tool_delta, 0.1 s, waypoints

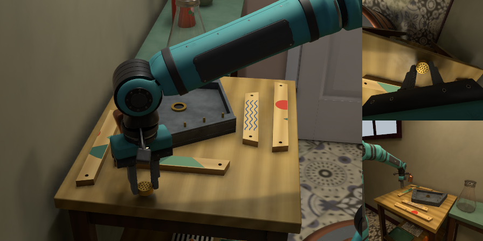R -88 648 778, 0 100 0, -93 0 -36, 32. Camera 679, -1 54 84, 100 2 0

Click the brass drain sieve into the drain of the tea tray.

R500500460500500500491
